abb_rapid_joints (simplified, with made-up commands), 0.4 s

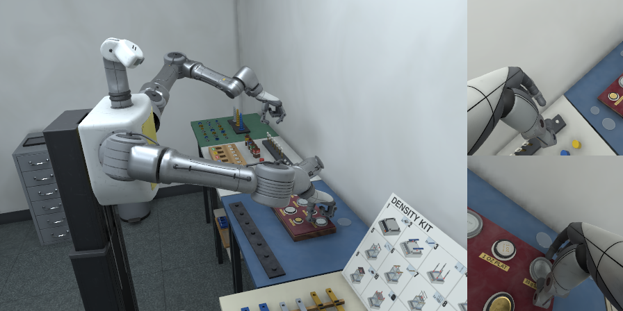R joints 75 28 -85 77 -135 55 -107, 688 16 43, 1 2 -100, 99 15 1, 23, tips 15 24 122, 17 78 124, 7 48 69, -11 46 62. L joints 63 98 -68 129 64 -52 59, 580 410 292, 0 0 -100, -100 2 0, 14, tips 16 -29 123, 18 -72 124, 7 -47 80, -11 -44 71. Torso joints 777. Base. Camera 335 -1167 851, 4 91 -40, 100 -7 -6
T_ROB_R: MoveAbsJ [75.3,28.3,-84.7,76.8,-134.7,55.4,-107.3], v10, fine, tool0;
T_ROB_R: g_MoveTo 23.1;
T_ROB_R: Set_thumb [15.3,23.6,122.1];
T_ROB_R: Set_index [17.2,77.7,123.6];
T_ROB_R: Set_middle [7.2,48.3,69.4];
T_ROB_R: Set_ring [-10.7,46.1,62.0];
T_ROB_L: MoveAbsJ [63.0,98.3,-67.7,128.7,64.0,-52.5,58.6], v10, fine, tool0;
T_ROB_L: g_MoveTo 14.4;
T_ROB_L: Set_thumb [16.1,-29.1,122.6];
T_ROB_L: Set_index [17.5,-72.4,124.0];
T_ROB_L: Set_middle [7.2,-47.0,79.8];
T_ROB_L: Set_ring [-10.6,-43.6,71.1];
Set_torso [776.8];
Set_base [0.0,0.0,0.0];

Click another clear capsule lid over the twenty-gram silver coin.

T_ROB_R: MoveAbsJ [74.7,27.7,-84.9,75.8,-135.2,54.7,-107.4], v10, fine, tool0;
T_ROB_R: g_MoveTo 7.8;
T_ROB_R: Set_thumb [15.3,26.8,121.2];
T_ROB_R: Set_index [17.9,73.9,122.6];
T_ROB_R: Set_middle [7.1,47.5,71.3];
T_ROB_R: Set_ring [-10.7,45.0,63.1];
T_ROB_L: MoveAbsJ [63.0,98.1,-67.7,128.6,64.0,-52.5,58.5], v10, fine, tool0;
T_ROB_L: g_MoveTo 14.5;
T_ROB_L: Set_thumb [16.4,-29.9,122.5];
T_ROB_L: Set_index [17.3,-72.3,124.0];
T_ROB_L: Set_middle [7.2,-47.1,79.9];
T_ROB_L: Set_ring [-10.6,-43.6,71.2];
Set_base [-0.1,0.0,0.0];
